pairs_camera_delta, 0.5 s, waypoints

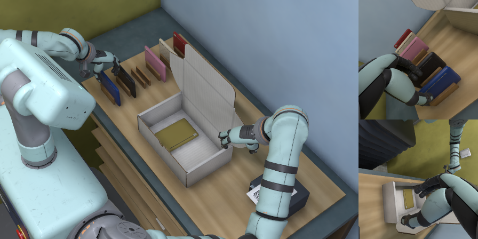R 146 68 1314, 4 37 93, -96 -24 14, 51, tips 13 8 105, 18 72 106, 3 71 105. L -220 -135 1648, -1 61 79, -81 46 -36, 39, tips 13 -14 104, 17 -65 105, 3 -65 105. Base. Camera 1334, 1 -61 -79

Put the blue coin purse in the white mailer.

R: position x=+0 y=+0 z=+0 grip=+1 thumb thumb_x=+0 thumb_y=-1 thumb_z=+0 index index_x=+0 index_y=+0 index_z=+0 middle middle_x=+0 middle_y=+0 middle_z=+0 | L: position x=+2 y=+18 z=+24 rotation rx=-0.1 ry=+0.1 rz=-0.6 grip=-15 thumb thumb_x=+0 thumb_y=-8 thumb_z=+0 index index_x=+0 index_y=+9 index_z=+0 middle middle_x=+0 middle_y=+9 middle_z=+0 | base forward=+0 left=+0 turn_left=+0.0
